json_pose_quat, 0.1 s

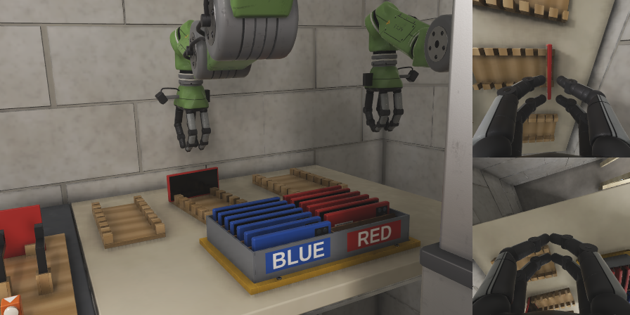R 469 -332 173, 0 0 -100, -98 22 0, 0, tips 18 -9 144, 18 5 144, -18 6 144, -18 -7 144. L 674 104 151, 11 1 -99, 99 10 11, 16, tips 18 16 147, 18 -16 147, -18 -16 147, -18 16 147. Base. Camera -315 432 317, 89 -41 -20, -42 -91 -4
{"right": {"position": [0.469, -0.332, 0.173], "rotation": [0.001, -0.625, 0.781, 0.000], "gripper": 0.000, "thumb": [0.018, -0.009, 0.144], "index": [0.018, 0.005, 0.144], "middle": [-0.018, 0.006, 0.144], "ring": [-0.018, -0.007, 0.144]}, "left": {"position": [0.674, 0.104, 0.151], "rotation": [0.039, 0.670, 0.740, 0.041], "gripper": 0.016, "thumb": [0.018, 0.016, 0.147], "index": [0.018, -0.016, 0.147], "middle": [-0.018, -0.016, 0.147], "ring": [-0.018, 0.016, 0.147]}, "base": [0.000, 0.000, 0.000]}

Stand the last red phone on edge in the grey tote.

{"right": {"position": [0.472, -0.333, 0.171], "rotation": [0.000, -0.625, 0.781, 0.001], "gripper": 0.001, "thumb": [0.018, -0.010, 0.144], "index": [0.018, 0.007, 0.145], "middle": [-0.018, 0.009, 0.145], "ring": [-0.018, -0.009, 0.145]}, "left": {"position": [0.676, 0.103, 0.149], "rotation": [0.037, 0.670, 0.740, 0.041]}}
